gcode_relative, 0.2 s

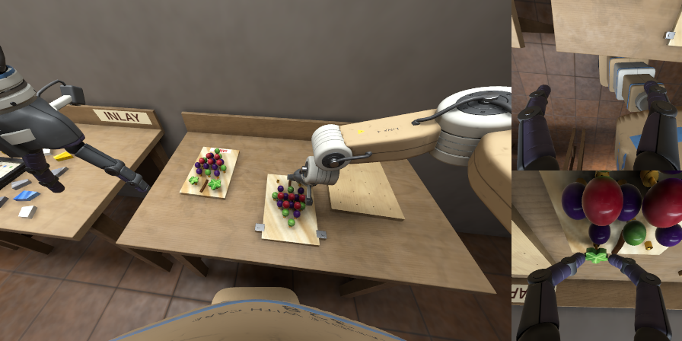R 494 -174 59, 55 -8 -83, 14 99 0, 31, tips 0 -24 146, 0 24 146. L 275 271 320, 0 0 -100, 0 -100 0, 126, tips 0 75 146, 0 -74 147. Base. Camera 98 0 558, 66 0 -75, -1 -100 0

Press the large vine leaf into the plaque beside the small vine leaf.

T1 G91 G1 X0.0 Y0.0 Z0.0 A0.0 B0.0 C0.0 S33.3
